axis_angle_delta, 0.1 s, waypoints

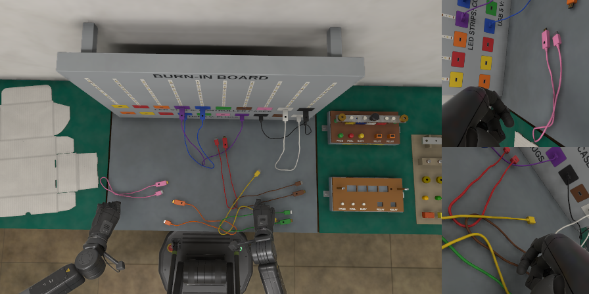R 309 -226 16, 1 -21 -98, 100 8 0, 17, tips 17 24 107, 17 69 108, 6 43 74, -10 41 66, -22 39 60. L 319 333 110, 33 47 -82, -82 58 0, 17, tips 17 -25 106, 17 -69 108, 6 -43 74, -10 -40 66, -22 -39 60. Base. Camera 402 -62 1275, 13 -1 -99, 1 -100 1

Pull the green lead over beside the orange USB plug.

right position: 0.1 -1.3 0.1; gripper: 1.1; thumb: 0.0 0.4 0.0; index: 0.0 -0.4 0.0; middle: 0.0 0.0 0.0; ring: 0.0 0.0 0.0; little: 0.0 0.0 0.0
left position: 0.1 -0.1 0.0; rotation: 0.36 -0.12 -0.93 0.6; gripper: 1.7; thumb: 0.0 0.0 0.0; index: 0.0 0.0 0.0; middle: 0.0 0.0 0.0; ring: 0.0 0.0 -0.1; little: 0.1 0.0 0.0
base: 0.0 0.0 0.0
